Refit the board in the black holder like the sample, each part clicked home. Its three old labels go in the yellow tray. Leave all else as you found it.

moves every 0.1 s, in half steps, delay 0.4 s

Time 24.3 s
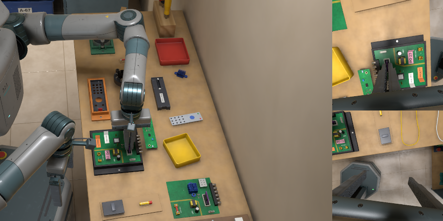C546 R455811463500600500491500400128e403758398 L501840526500600500402500480006e493771611

hold
L499498502500500500512
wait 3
L496496503
L496480503
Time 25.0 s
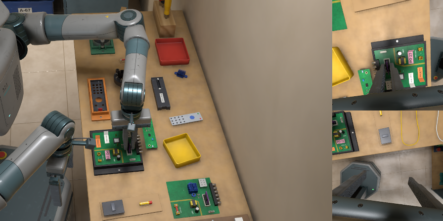C546 R455811463500600500491500400128e403758398 L501840526500600500402500480018e493771611

L500460504500498500500
L512448529500490500500
L526448562500480500500
L540462596500470500500
L549476621500464500500
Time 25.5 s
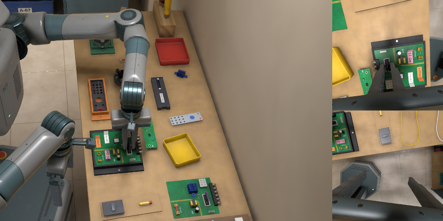C546 R455811463500600500491500400128e403758398 L501837526500600500402500480018e493770611

L555488631500462500500e488496612
L555494636500464500530
L556498637500464500500
L556500637500466500500
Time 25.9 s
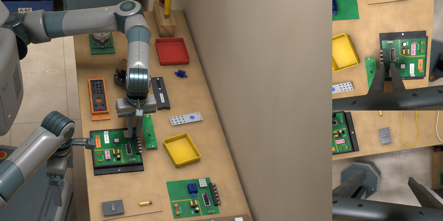C546 R455811463500600500491500400128e403758398 L508831542500600500407500464018e492766623

L556500637500466500500
L556498637500466500500e471508593
L556498637501466498500e470508586
L556498637501464498500e468506581
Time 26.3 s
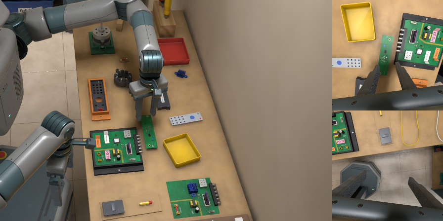C546 R455811463500600500491500400128e403758397 L518831564500600499416499446048e489767642

L556498637503466499500e468508573
L556498637502466501500e470510565
L556498637500466500500e471510559
L556500637500464500500e471508555
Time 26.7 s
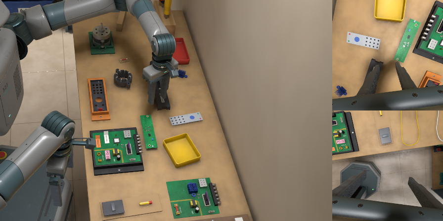C546 R455811463500600500491500400128e403758397 L526831583500600499427499432048e484768658

L556500637501464498500
L556502637501464498500
L554508628501464498500
L550520619502466501500
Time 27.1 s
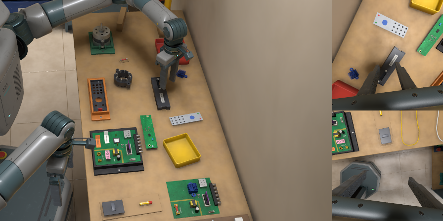C546 R455811463500600500491500400128e403758397 L536831606499600499442499419048e479770669

L540534596503474499500
L527544569
L513538539501494498500
hold
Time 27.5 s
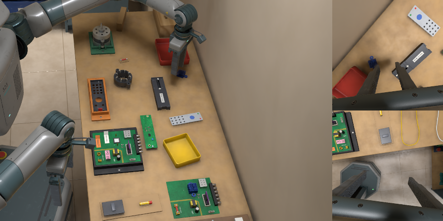C546 R455811463500600500491500400128e403758397 L546832627500600499460499408048e475772675

L502508505
hold
hold
hold
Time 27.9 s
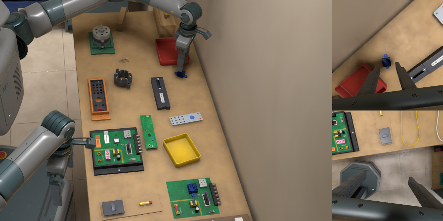C546 R455811463500600500491500400128e403758397 L549839636500600500466499406048e474776677

L497498501
hold
hold
L496496498
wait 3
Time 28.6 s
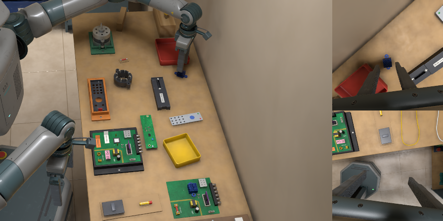C546 R455811463500600500491500400128e403758397 L549839636500600500466500406048e474776677

L500520500
L500540500
L499554502
L499548502
L499530502
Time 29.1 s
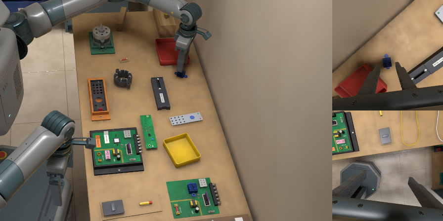C546 R455811463500600500491500400128e403758397 L549839636500600500466500406048e475776677

L497514501
hold
hold
hold
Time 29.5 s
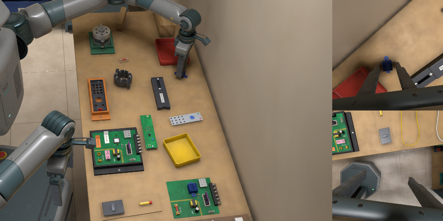C546 R455811463500600500491500400128e403758397 L549848636500600500466500406048e475780678

L500498500500500500460
L498498499500500500460
L498498499500500500467
hold
hold
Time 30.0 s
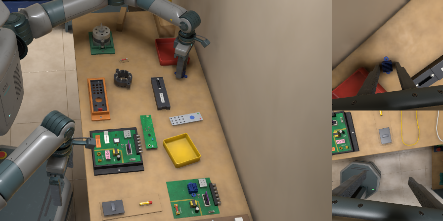C546 R455811463500600500491500400128e403758397 L549848636500600500466500406047e475780678

hold
L497474501500504500500
L496450498500508500500
L490418485500516500500e501460489
L478404468500524500500e500452487
L462410439500532500500e501452485
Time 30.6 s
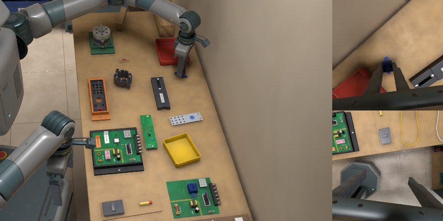C546 R455811463500600500491500400128e403758397 L549847636500600500465500406029e475780678

L448428415500536500500
L435454397500538500500
L429476390500536500500
L427490386499532502500
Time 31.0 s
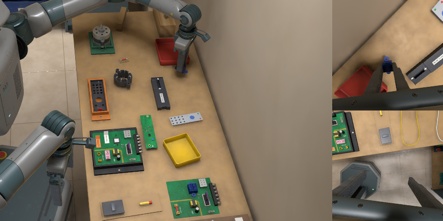C546 R455811463500600500491500400128e403758397 L548835633500600500457500410029e474773677

L428496384499530502500
L426498384499530502500e523488458
L427498382499530502500
L427498382499530502500
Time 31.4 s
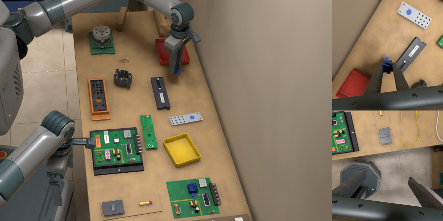C546 R455811463500600500491500400128e403758397 L536828614501600500437501422029e476769674

L427498382499530502500
L426498384500530500500
L426498384498530499500e530490430
L426498384498530499500e530486423
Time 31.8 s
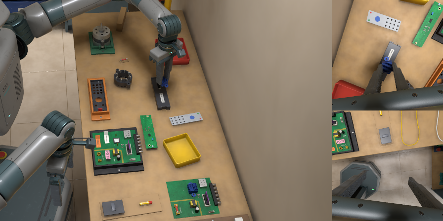C546 R455811463500600500491500400128e403759397 L526828597500600500426500433029e480767666

L428498384497530501500e529486416
L428498384499530502500e528488409
L428500384499532502500e527492403
L426502384499532502500e524494400
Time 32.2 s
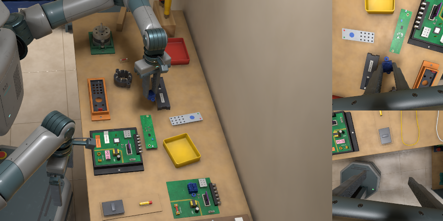C546 R455811463500600500491500400128e403758397 L514828577500600501416501446029e485765655

L427506386498532499500
L433518396498530499500
L442530410498526499500
L458544434499518502500
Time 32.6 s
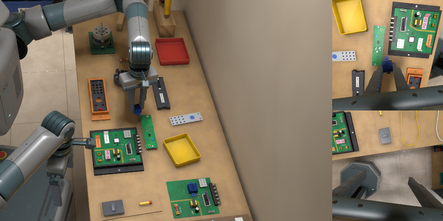C546 R455811463500600500491500400128e403758397 L502828557500600500407500462029e489763639

L471550457
L484540480
hold
hold
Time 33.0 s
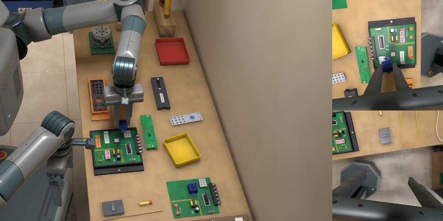C546 R455811463500600500491500400128e403758398 L491832539500600500402500479029e492765624

hold
hold
hold
L499498502
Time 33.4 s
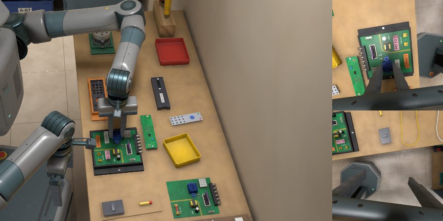C546 R455811463500600500491500400128e403758398 L489838536500600500402500481029e493768621

L501498503
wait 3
L501500503
L501502503
hold
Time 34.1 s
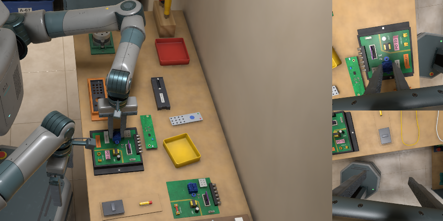C546 R455811463500600500491500400128e403758397 L489838536500600500402500481029e493768621

L499502502499500497500
L499504502
L499508502
L499510502500500500500
L499512502
